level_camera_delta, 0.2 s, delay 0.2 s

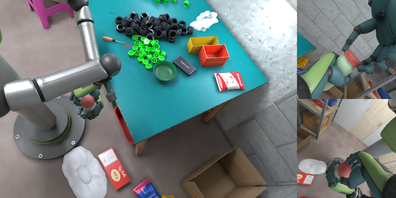R -162 767 332, 0 100 0, -96 0 -28, 45, tips 15 18 124, 21 79 125, 4 77 126, -12 71 122, -28 73 109. L -187 829 294, -58 7 -81, -81 4 58, 3, tips 17 -33 122, 20 -57 123, 5 -44 122, -12 -50 120, -28 -65 109. Camera 953, 9 91 41, 99 -10 0

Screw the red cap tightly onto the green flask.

R499501500501566499485t503538487i499475494m501484496r500500500l500500500 L503499498500490501497t503467486i499514494m500503498r500501499l501502500
